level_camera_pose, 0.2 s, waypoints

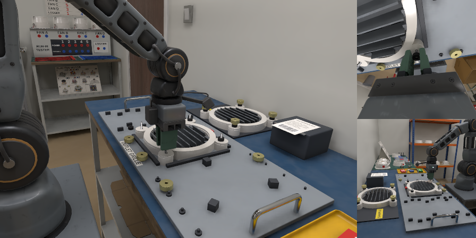R -22 263 540, 0 100 0, 41 0 -91, 17. Base. Camera 1129, 1 35 94, 100 -3 0
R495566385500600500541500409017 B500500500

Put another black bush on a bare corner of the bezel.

R495567385500600500541500409000
